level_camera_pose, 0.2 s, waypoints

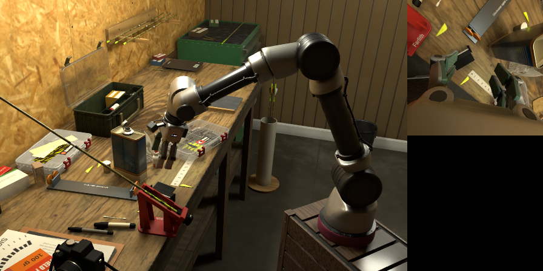R -120 709 1230, -30 95 13, -23 -20 95, 78. Camera 852, 1 46 89, 100 -2 0
R470677558470595513477480595078

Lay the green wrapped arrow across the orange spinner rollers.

R459677550469595510492487599075
